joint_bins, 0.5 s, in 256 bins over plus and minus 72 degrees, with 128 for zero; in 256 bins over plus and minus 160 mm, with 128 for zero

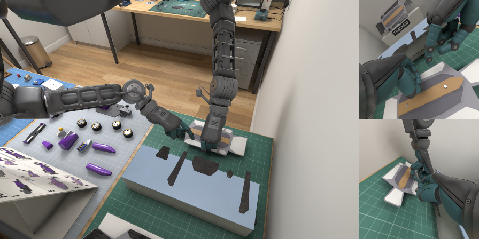R joints -31 16 -42 113 -56 -54 70, 278 -71 900, 21 -1 -98, 97 -10 21, 0, tips 33 78 94, 29 110 121, 5 40 64, -10 38 59. L joints 52 21 -101 80 76 -26 -31, 394 -56 875, 1 -3 -100, -5 100 -3, 0, tips 18 -41 105, 20 -51 106, 6 -45 62, -10 -43 56. Torso joints 731. Base. Camera 468 -461 1470, -27 62 -74, 92 38 -2

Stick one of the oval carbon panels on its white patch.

128 128 128 128 128 128 128 0 128 128 128 128 128 128 128 128 128 128 128 128 128 127 129 126 131 128 125 0 128 129 128 128 127 128 128 128 128 128 128 128 128 128 128 128
